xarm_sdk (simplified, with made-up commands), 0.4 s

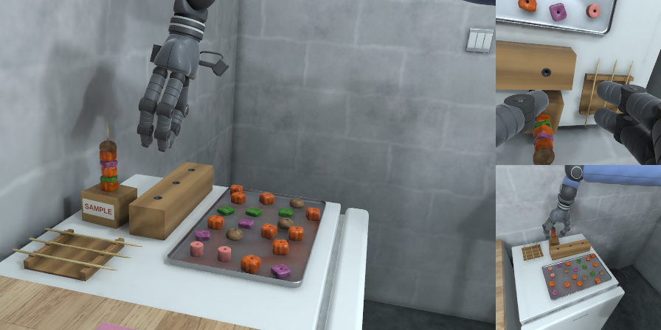R 852 -114 191, 16 22 -96, 6 97 24, 48, tips 0 -42 177, 15 28 178, -15 28 178. Base. Camera 625 708 419, 8 -95 -31, -99 -11 6
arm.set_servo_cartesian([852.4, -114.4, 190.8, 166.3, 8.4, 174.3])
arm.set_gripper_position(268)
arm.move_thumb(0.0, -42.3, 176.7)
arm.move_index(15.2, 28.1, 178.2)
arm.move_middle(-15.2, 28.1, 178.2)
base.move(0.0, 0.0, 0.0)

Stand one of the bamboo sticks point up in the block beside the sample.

arm.set_servo_cartesian([883.1, -75.0, 164.2, 172.7, 4.7, 173.4])
arm.set_gripper_position(112)
arm.move_thumb(0.0, -23.1, 176.8)
arm.move_index(15.2, 17.6, 178.2)
arm.move_middle(-15.2, 17.6, 178.2)
